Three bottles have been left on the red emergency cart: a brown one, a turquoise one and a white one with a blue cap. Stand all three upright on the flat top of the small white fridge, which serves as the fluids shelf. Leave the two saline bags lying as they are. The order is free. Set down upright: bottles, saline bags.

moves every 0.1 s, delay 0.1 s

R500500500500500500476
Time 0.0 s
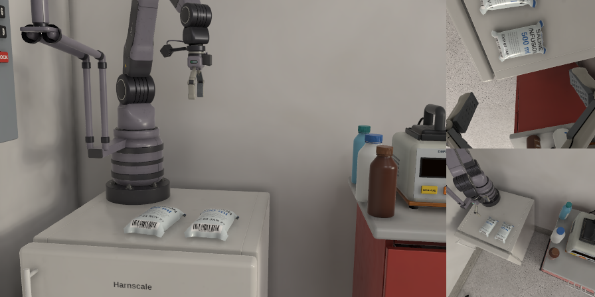C510 R483520541500600500516500599092

R507501503500498500500
R517502507500495500500
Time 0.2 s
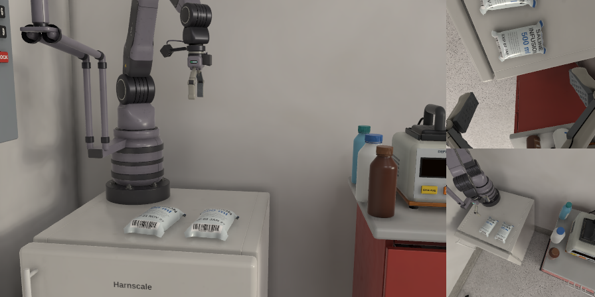C510 R484521541500600500515500599088

R530502512500494499500
R540503516500494497500
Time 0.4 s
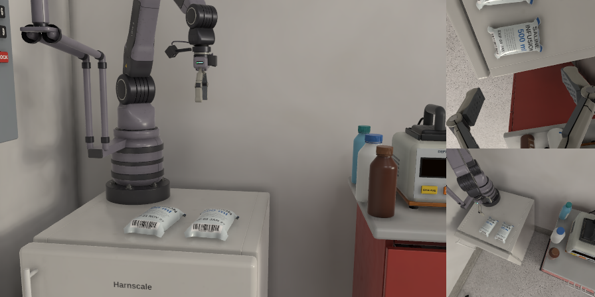C510 R490521544501600500510500599072

R547504519500494496500
R550505519500496495500
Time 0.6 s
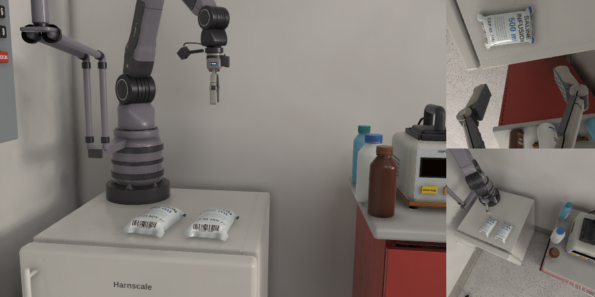C510 R500522548503600499506500600068

R550504520500498495500
R550504520500498495500
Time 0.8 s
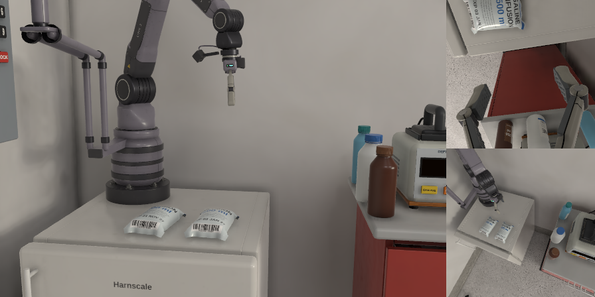C510 R511523552507600500504500600068

R551505520500499495500
R551505520500500495500
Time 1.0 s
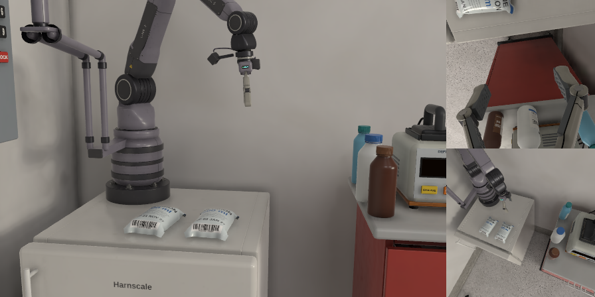C510 R521524556510599499503500600068

R550504520500501495500
R551504520500501494500
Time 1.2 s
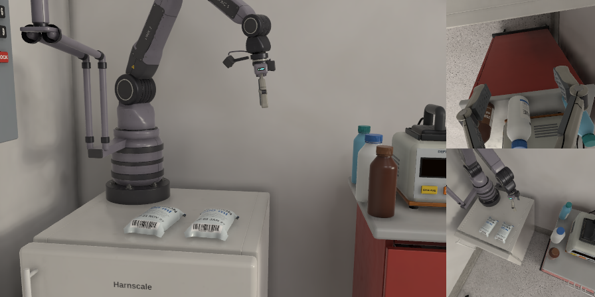C510 R532525560514599499504500600068

R551504520500502494500
R551505520500503495500
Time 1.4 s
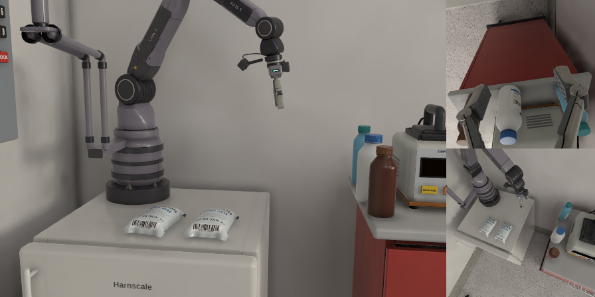C510 R543526565518598499505500600068

R550505520500503495500
R550504520499504495500
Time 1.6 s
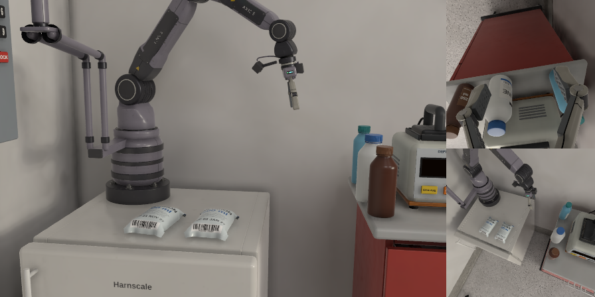C510 R554527569521598499507500600068

R550504520499504495500
R551505520499504494500
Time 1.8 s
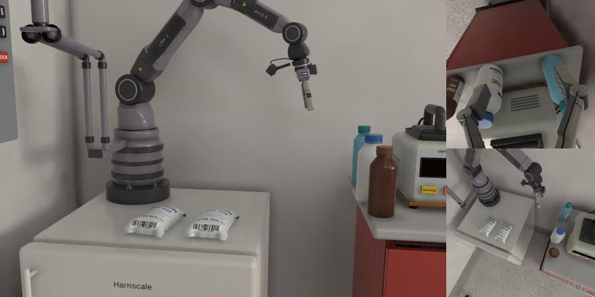C510 R565527573524597497510501599068

R550505520500505494500
R548504519500505495500
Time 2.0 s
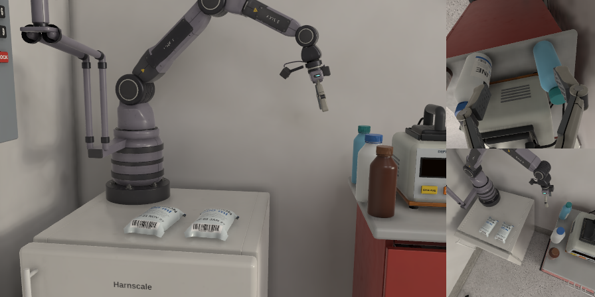C510 R575528577528596496514500599068

R544504517499504496500
R539503515499503497500
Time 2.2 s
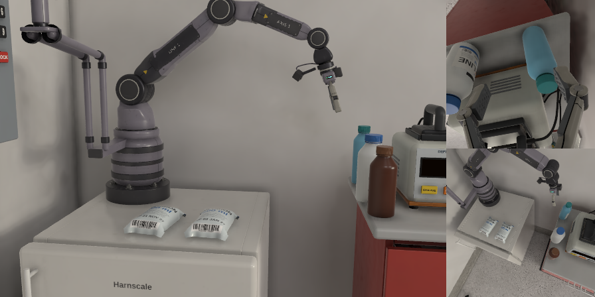C510 R585529581530595495517500599068

R531503512500501498500
R524502510
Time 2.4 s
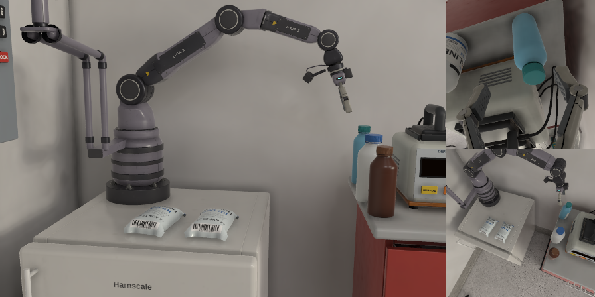C510 R592530584531595494518500598068

R515502507500499499500
R507501502
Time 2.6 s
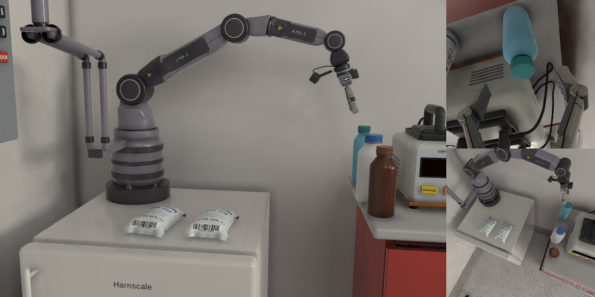C510 R595530585532595494518500598068

hold
hold
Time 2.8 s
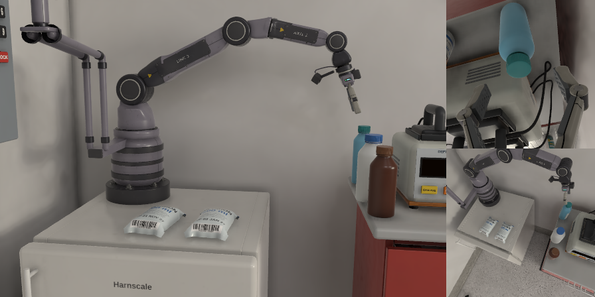C510 R596530585532594494517500598068

R500501500
R506508498
R511517496
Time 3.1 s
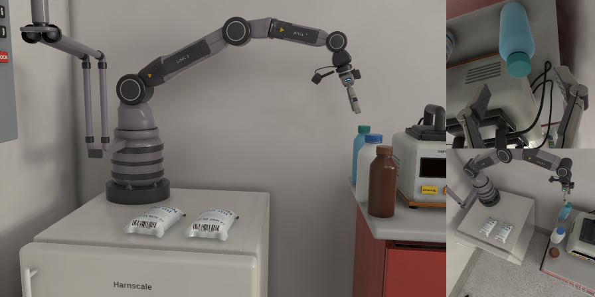C510 R596530585532594494517500598068

R513523495
R511524495
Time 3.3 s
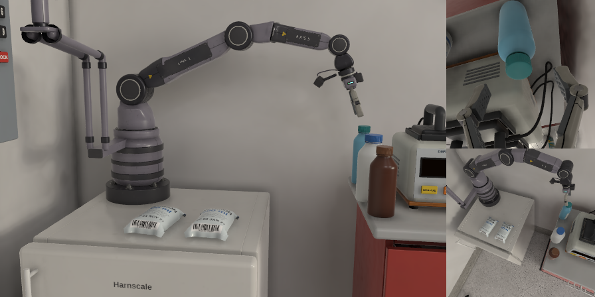C510 R599535584532595494517500598068

R508521497500501500500
R504516499500501500460
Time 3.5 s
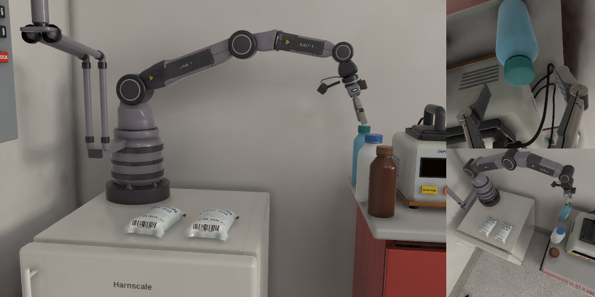C510 R601540583532595494517500598068

R502509500500500500460
R501504500500500500460
